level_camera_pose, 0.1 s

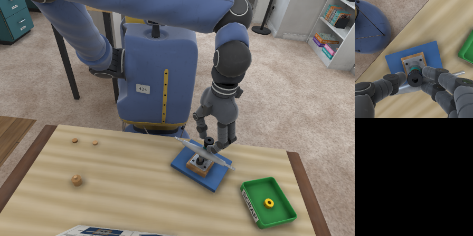R 135 489 430, 0 100 1, 60 1 -80, 27, tips 0 -25 177, 15 25 178, -15 24 178. Camera 625, 6 69 72, 100 -8 0
R534622357500600501560501420027t500500500i500500500m500500500

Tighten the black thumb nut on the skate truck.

R533622357500600501588501452030t500498500i500501500m500502500
